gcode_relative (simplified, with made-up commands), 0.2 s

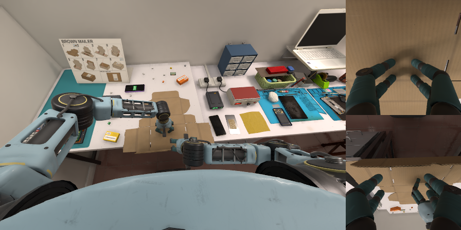R 282 -70 904, 42 3 -91, 0 100 4, 79, tips 19 -48 131, 19 48 131, -19 56 129, -19 -49 131. L 401 20 818, 0 0 -100, 1 100 0, 29, tips 19 23 131, 19 -23 131, -19 -23 131, -19 23 131. Base. Camera 117 -5 1485, 50 -4 -87, -8 -100 0

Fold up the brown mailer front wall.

T1 G91 G1 X29.4 Y-32.5 Z2.6 A4.4 B2.4 C1.1 S79.8
T1 M100 (middle) 0.0 -1.3 0.2
T2 G91 G1 X0.1 Y-0.4 Z0.0 A0.0 B0.0 C0.0 S32.1
